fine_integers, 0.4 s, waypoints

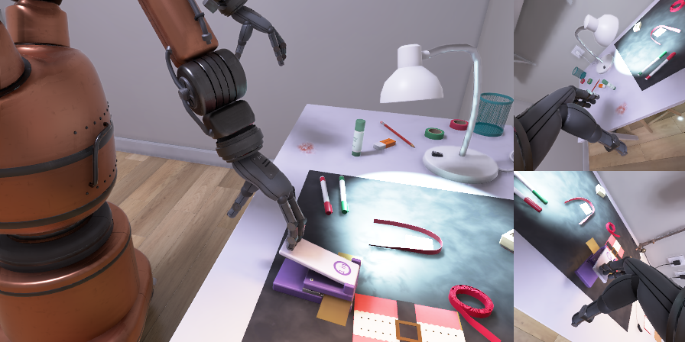R 549 -440 1, -18 -1 -98, 90 -41 -16, 81, tips 13 -10 103, 18 89 104, 3 90 105, -11 90 102. L 561 -37 139, 0 0 -100, -100 0 0, 81, tips 13 10 103, 18 -89 104, 3 -89 105, -11 -90 102. Camera 517 -915 356, 4 87 -49, 100 -5 0
54930,-44034,124,-25577,-16467,2370,8060,1253,-1034,10329,1775,8899,10427,323,8955,10518,-1055,8990,10218,56134,-3669,13914,22215,-22211,-9,8060,1260,1028,10332,1775,-8898,10428,337,-8947,10526,-1057,-9014,10208

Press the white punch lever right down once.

54327,-43789,-2393,-25575,-16472,2369,8060,1251,-1032,10330,1776,8896,10428,329,8961,10529,-1056,8988,10219,56136,-3655,13915,22218,-22211,-5,8060,1260,1028,10332,1775,-8898,10428,337,-8947,10526,-1057,-9014,10208
